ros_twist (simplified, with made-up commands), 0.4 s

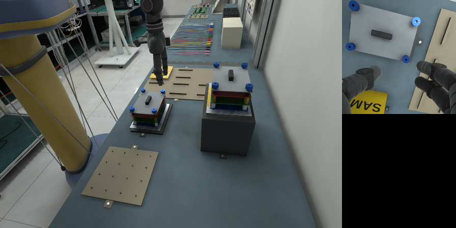R 573 -317 180, 1 0 -100, 14 99 0, 58, tips 0 -41 177, 15 40 178, -15 39 178. Base. Camera 570 -1029 538, 3 78 -62, 99 -10 -7

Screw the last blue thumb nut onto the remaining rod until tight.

twist: {linear: {x: -0.025, y: -0.051, z: 0.121}, angular: {x: -0.02, y: 0.00, z: 0.00}}
gripper: {position: 0.060}
thumb: {thumb_x: 0.000, thumb_y: 0.000, thumb_z: 0.000}
index: {index_x: 0.000, index_y: 0.000, index_z: 0.000}
middle: {middle_x: 0.000, middle_y: 0.000, middle_z: 0.000}
cmd_vel: {linear: {x: 0.000, y: 0.000}, angular: {z: 0.000}}
